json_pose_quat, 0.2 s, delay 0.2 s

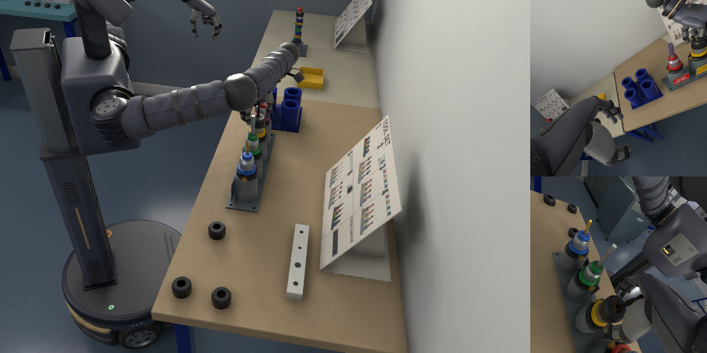R 503 -99 176, 0 1 -100, -98 -19 0, 57, tips 15 11 124, 24 83 126, 7 83 126, -10 40 66, -21 39 60. L 420 300 302, 0 0 -100, -96 26 0, 46, tips 15 -16 124, 24 -77 125, 6 -78 125, -10 -40 66, -21 -39 59. Base. Camera 107 -1230 937, 28 71 -65, 95 -31 6
{"right": {"position": [0.503, -0.099, 0.176], "rotation": [0.002, -0.773, 0.635, 0.003], "gripper": 0.057, "thumb": [0.015, 0.011, 0.124], "index": [0.024, 0.083, 0.126], "middle": [0.007, 0.083, 0.126], "ring": [-0.010, 0.040, 0.066], "little": [-0.021, 0.039, 0.060]}, "left": {"position": [0.420, 0.300, 0.302], "rotation": [0.001, 0.607, -0.795, -0.001], "gripper": 0.046, "thumb": [0.015, -0.016, 0.124], "index": [0.024, -0.077, 0.125], "middle": [0.006, -0.078, 0.125], "ring": [-0.010, -0.040, 0.066], "little": [-0.021, -0.039, 0.059]}, "base": [0.000, 0.000, 0.000]}

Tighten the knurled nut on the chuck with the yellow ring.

{"right": {"position": [0.503, -0.101, 0.176], "rotation": [-0.001, -0.806, 0.592, 0.002], "gripper": 0.058}, "left": {"position": [0.420, 0.300, 0.303], "gripper": 0.047}}
